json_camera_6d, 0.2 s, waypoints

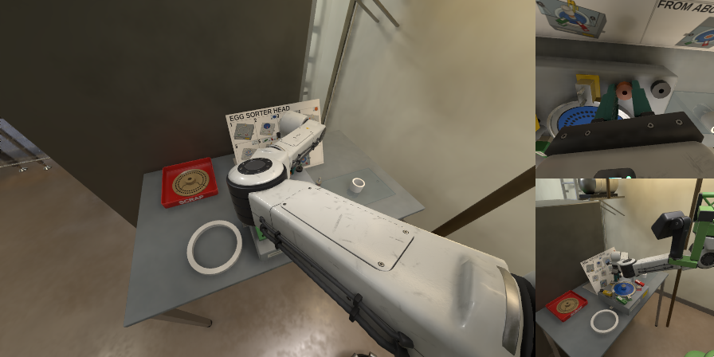R 83 -24 741, 0 66 75, 82 -43 38, 27. Base. Camera 1443, 0 -66 -75
{"arm": {"position": [0.083, -0.024, 0.741], "rotation": [-0.573, -0.615, 0.541, 0.820, -0.428, 0.381], "gripper": 0.027}, "base": [0.000, 0.000, 0.000]}

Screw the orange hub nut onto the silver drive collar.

{"arm": {"position": [0.083, -0.027, 0.737], "rotation": [-0.569, -0.612, 0.549, 0.822, -0.426, 0.377], "gripper": 0.000}, "base": [-0.001, 0.000, 0.000]}
